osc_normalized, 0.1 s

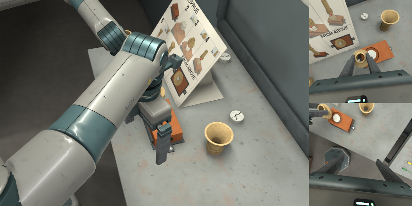R 428 -465 306, 0 0 -100, 0 -100 0, 128. L 638 -206 125, 43 -25 -87, -50 -87 0, 43. Camera 194 -828 942, 38 53 -76, 83 -56 2

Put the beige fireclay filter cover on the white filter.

[0.000, 0.000, 0.000, 0.000, 0.000, 0.000, -1.00, -0.015, -0.071, -0.020, 0.000, 0.000, 0.000, 0.50]
